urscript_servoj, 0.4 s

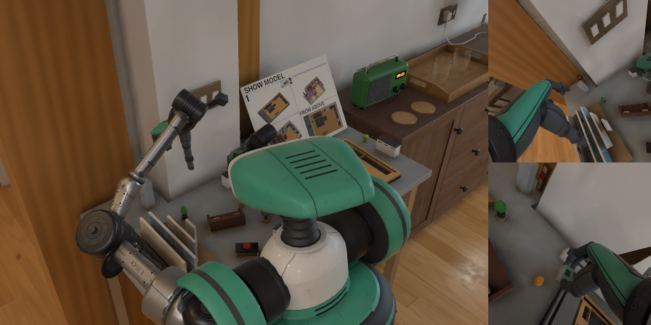R joints 40 21 -5 102 20 -96 0, 584 -272 80, -5 -9 -99, 99 12 -6, 25, tips 15 25 124, 24 65 125, 6 65 125, -10 41 58, -21 40 53. L joints 103 15 -58 95 56 -111 64, 519 -11 325, 0 0 -100, -100 0 0, 96, tips 15 12 123, 24 -105 124, 6 -106 125, -10 -40 66, -21 -39 60. Torso joints 200. Base. Camera -402 514 1070, 63 -51 -59, -64 -77 -1
servoj([0.7064, 0.3605, -0.0850, 1.7852, 0.3556, -1.6760, 0.0004]) # right
rq_move(188) # right
set_thumb([0.015, 0.025, 0.124]) # right
set_index([0.024, 0.065, 0.125]) # right
set_middle([0.006, 0.065, 0.125]) # right
set_ring([-0.010, 0.041, 0.058]) # right
set_little([-0.021, 0.040, 0.053]) # right
servoj([1.7949, 0.2627, -1.0144, 1.6537, 0.9854, -1.9369, 1.1114]) # left
rq_move(0) # left
set_thumb([0.015, 0.012, 0.123]) # left
set_index([0.024, -0.105, 0.124]) # left
set_middle([0.006, -0.106, 0.125]) # left
set_ring([-0.010, -0.040, 0.066]) # left
set_little([-0.021, -0.039, 0.060]) # left
set_torso([0.200])
set_base([0.000, 0.000, 0.0000])

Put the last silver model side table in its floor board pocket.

servoj([0.7008, 0.4848, -0.0052, 1.7284, 0.3336, -1.7238, -0.0219]) # right
rq_move(227) # right
set_thumb([0.016, 0.038, 0.121]) # right
set_index([0.023, 0.058, 0.123]) # right
set_middle([0.006, 0.059, 0.123]) # right
set_ring([-0.010, 0.042, 0.056]) # right
set_little([-0.021, 0.041, 0.051]) # right
set_index([0.024, -0.106, 0.124]) # left
set_middle([0.005, -0.106, 0.125]) # left
set_little([-0.021, -0.039, 0.059]) # left
set_base([0.000, 0.000, -0.0001])
